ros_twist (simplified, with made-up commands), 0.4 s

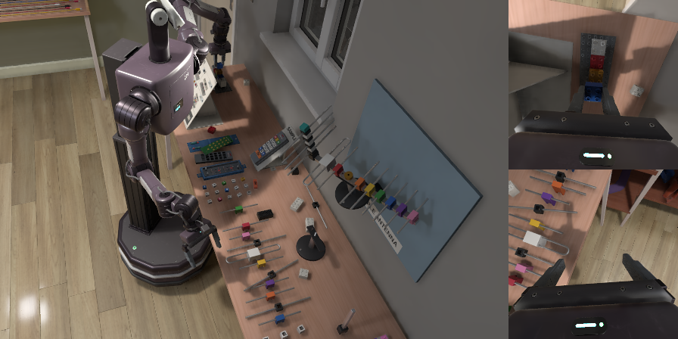R 436 -399 109, 45 -19 -88, -39 -92 0, 110. L -25 690 135, 0 0 -100, 71 71 0, 30. Base. Camera 797 -1141 1448, -20 66 -73, 92 37 9

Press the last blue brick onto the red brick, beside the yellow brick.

right_twist: {linear: {x: 0.000, y: 0.000, z: 0.000}, angular: {x: 0.00, y: 0.00, z: 0.00}}
right_gripper: {position: 0.110}
left_twist: {linear: {x: -0.072, y: 0.088, z: -0.039}, angular: {x: 0.00, y: -0.01, z: -0.02}}
left_gripper: {position: 0.020}
cmd_vel: {linear: {x: 0.000, y: 0.000}, angular: {z: 0.000}}
